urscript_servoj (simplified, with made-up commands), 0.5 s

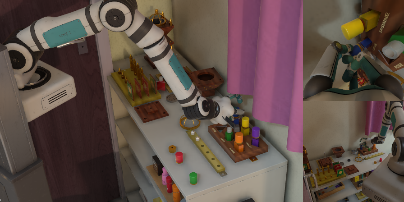R joints 54 62 91 -72 -45 -77, 598 -448 87, 85 -1 -53, -14 95 -26, 20, tips 0 -14 146, -22 7 87, -9 -14 111, -12 19 150, -39 -13 146. Torso joints 766. Base. Camera -594 -1286 1115, 57 61 -55, 69 -72 -8
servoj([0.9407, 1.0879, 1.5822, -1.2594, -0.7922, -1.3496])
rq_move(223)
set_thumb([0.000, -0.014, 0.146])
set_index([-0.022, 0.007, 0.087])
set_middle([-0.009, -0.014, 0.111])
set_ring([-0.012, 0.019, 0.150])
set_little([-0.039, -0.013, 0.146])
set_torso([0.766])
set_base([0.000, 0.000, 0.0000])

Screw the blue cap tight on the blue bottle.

servoj([0.7840, 1.0104, 1.7919, -0.4197, -0.6935, -1.7264])
rq_move(247)
set_thumb([0.000, -0.001, 0.138])
set_index([-0.020, 0.007, 0.093])
set_middle([-0.012, -0.016, 0.105])
set_ring([-0.002, 0.000, 0.139])
